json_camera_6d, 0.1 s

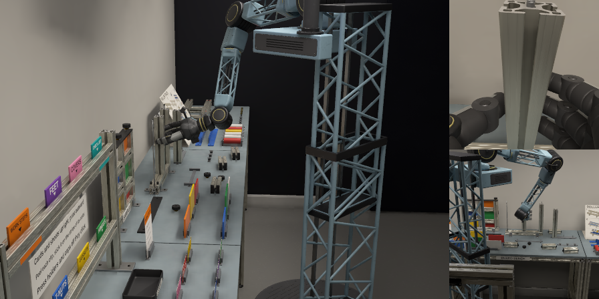R -273 -46 2436, -94 31 16, 6 -29 96, 30, tips 0 -28 175, 30 26 178, 0 25 177, -30 26 178. Base. Camera 1621, 1 -96 -28
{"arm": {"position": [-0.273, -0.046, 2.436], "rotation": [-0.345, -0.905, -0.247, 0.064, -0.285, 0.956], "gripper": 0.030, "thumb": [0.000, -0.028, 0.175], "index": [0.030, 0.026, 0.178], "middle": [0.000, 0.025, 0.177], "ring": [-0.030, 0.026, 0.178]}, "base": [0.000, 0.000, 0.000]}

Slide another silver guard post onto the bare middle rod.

{"arm": {"position": [-0.272, -0.046, 2.436], "rotation": [-0.346, -0.905, -0.245, 0.065, -0.284, 0.957], "gripper": 0.016, "thumb": [0.000, -0.020, 0.172], "index": [0.030, 0.021, 0.176], "middle": [0.000, 0.021, 0.176], "ring": [-0.030, 0.021, 0.176]}, "base": [0.000, 0.000, 0.000]}
